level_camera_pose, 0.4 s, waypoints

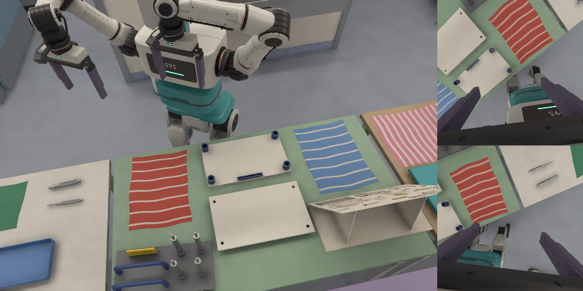R -480 680 732, 0 100 0, -93 0 37, 128. L -153 657 738, 0 100 1, -93 0 37, 128. Base. Camera 1142, -4 81 58, 100 5 0
R380670433500600500407500537128 L462664434500600501407500537128 B500500500

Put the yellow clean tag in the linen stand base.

R381670433500600500407500537128 L462664435500600500407500537128 B497500537
